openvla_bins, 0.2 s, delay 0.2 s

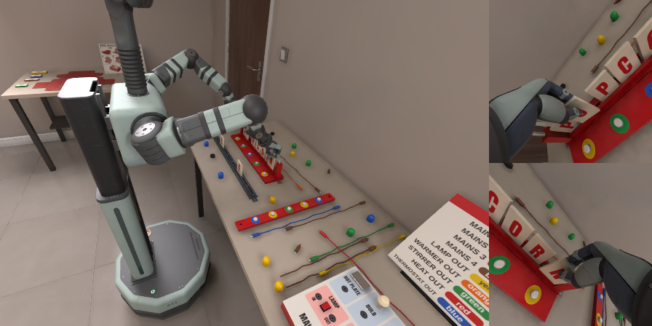R 135 -25 1070, -1 79 62, 91 -24 32, 1, tips 13 31 104, 21 45 105, 6 45 105, -8 37 47. L 21 -188 1281, -1 79 62, -92 24 -32, 1, tips 12 -31 105, 21 -44 106, 6 -46 105, -9 -36 47. Base. Camera 714, 7 -80 -60

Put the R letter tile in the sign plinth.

134 127 132 118 127 129 2 128 128 128 128 128 128 128 128 128 128 128 128 135 128 130 121 114 119 0 128 128 128 128 128 128 128 128 128 128 128 128 128 128 128
